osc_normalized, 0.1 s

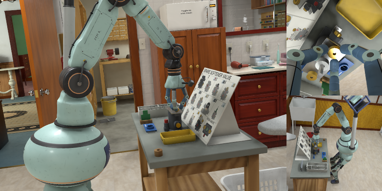R 396 117 123, -1 0 -100, -99 -13 1, 25, tips 0 -21 147, 18 10 147, -18 10 147. Base. Camera 100 -1171 449, 11 97 -19, 99 -13 -9

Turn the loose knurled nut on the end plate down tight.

[0.000, 0.000, 0.000, 0.000, 0.000, 0.000, 0.73, 0.000, 0.031, -0.005, -0.033, -0.020, -0.001, 0.024, -0.019, 0.000, 0.000, 0.000, 0.000]
